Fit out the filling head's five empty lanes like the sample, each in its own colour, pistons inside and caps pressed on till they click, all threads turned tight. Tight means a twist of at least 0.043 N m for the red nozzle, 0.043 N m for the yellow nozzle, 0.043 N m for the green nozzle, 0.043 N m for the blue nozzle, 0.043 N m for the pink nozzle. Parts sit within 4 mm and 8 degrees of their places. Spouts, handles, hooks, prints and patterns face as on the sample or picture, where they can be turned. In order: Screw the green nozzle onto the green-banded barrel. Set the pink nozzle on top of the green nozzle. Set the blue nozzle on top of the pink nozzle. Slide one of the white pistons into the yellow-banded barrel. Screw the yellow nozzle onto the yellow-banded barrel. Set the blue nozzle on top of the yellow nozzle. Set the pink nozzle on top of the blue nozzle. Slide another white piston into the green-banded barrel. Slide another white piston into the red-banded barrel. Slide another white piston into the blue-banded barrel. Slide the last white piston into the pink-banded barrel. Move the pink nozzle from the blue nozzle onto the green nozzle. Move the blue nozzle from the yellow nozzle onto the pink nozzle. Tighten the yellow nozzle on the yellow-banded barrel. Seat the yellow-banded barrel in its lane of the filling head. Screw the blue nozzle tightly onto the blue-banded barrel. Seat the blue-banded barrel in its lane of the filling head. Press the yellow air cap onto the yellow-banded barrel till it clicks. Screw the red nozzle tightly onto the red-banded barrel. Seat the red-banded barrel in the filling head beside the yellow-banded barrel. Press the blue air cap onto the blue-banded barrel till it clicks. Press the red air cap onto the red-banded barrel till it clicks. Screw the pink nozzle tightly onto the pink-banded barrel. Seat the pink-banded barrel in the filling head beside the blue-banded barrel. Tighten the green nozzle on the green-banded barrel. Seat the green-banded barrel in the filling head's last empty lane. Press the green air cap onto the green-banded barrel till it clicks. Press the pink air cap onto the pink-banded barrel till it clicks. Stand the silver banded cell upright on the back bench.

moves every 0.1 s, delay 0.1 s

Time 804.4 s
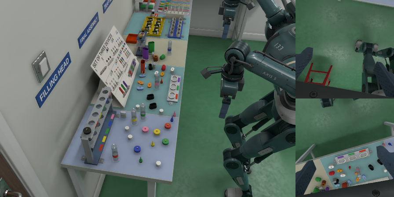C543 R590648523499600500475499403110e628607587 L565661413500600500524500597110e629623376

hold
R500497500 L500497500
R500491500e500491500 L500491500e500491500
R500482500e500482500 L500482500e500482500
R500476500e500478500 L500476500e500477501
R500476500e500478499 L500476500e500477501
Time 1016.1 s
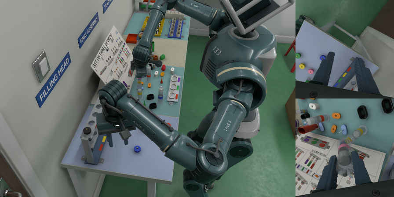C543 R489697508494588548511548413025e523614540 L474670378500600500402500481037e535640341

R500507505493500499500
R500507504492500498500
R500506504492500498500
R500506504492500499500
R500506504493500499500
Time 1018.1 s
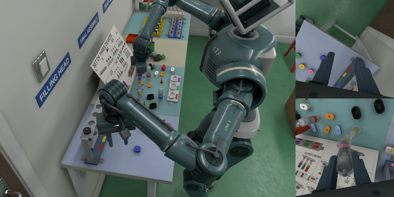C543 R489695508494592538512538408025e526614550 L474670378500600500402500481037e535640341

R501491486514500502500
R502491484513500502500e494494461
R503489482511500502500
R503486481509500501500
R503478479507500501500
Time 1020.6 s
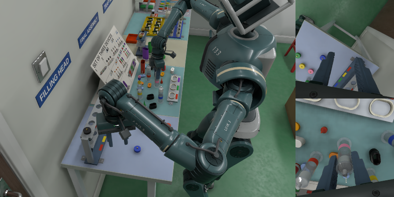C543 R513725537499600499526499403025e555635589 L474670378500600500402500481037e535640341

hold
hold
hold
R499500500
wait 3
R500507499
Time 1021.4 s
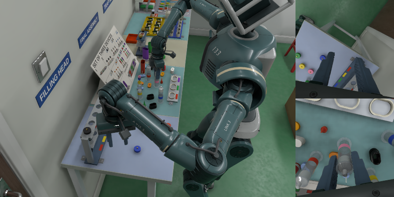C543 R512725537499600499526499403025e555635589 L474670378500600500402500481037e535640341

R500513499e497510499
R500514500e499514500
R500510501e501511501 Le500502499
R500505500
R500503500500500500515
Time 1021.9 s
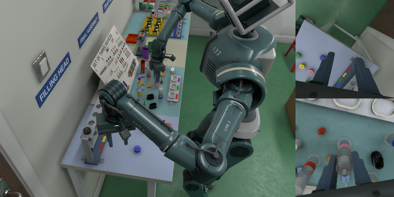C543 R512729536499600499526499403025e554639589 L474670378500600500402500481037e535640341

hold
hold
hold
hold
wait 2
R500500500
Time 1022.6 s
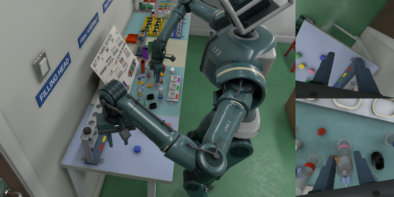C543 R512730536499600499526499403037e554640588 L474670378500600500402500481037e535640341

hold
hold
R500487500 L501504514503505501493
R500472500 L503508530506510501500
R500465502 L505510541508514502500
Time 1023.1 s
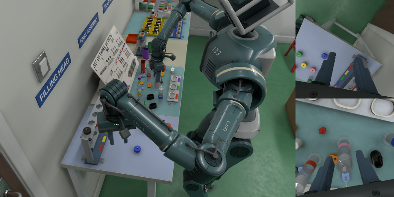C543 R512726536499600499526499403040e555639589 L474671382500600504401500486030e535640341

R499464506500503499500 L506511548509516503500
R498463518500511499500 L506512551509517503500e491503505
R498464530500519500500 L506512551509517503500
R498465536500523500500 L506511551510517504500
R498464538500524499500 L506512551510517505500
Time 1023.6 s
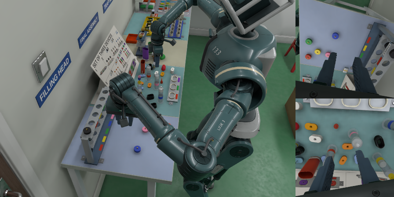C543 R512706546499600499506499400040e566632593 L478677409498598521402494517030e530643344

R497464539501525499500 L506512551510517506500
R497464539501525499500 L506512551510517507500
R498464539501524499500 L506511551510516508500
R498464539501524500500e515494502 L506511551510516508500
R497464538500524500500 L506511551509516508500
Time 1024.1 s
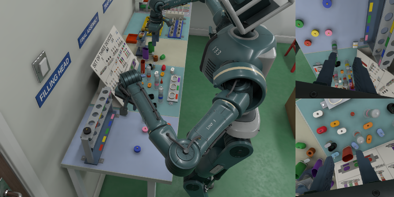C543 R511686568500600499460499408040e579630597 L482684437495592540413476544030e522649351

R497465537500523499500 L506511551509515509500e483511520
R498471531501519499500 L506511550509515510500
R498478523501515500500 L506511550509515510500
R499488512501508500500 L505511550509514511500
L505511551509514512500
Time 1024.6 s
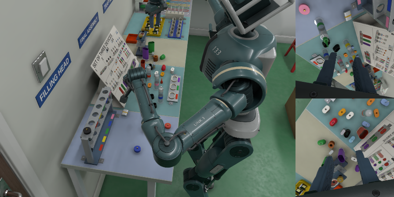C543 R510670584499600499430499429040e583628597 L485690465494582556435454560030e513656363

L506510551509514512500
R500501500500500500500 L505510549509513512500e489515529
L505510550509512513500e490514530
L505510548508511513500
L505508540507509511500
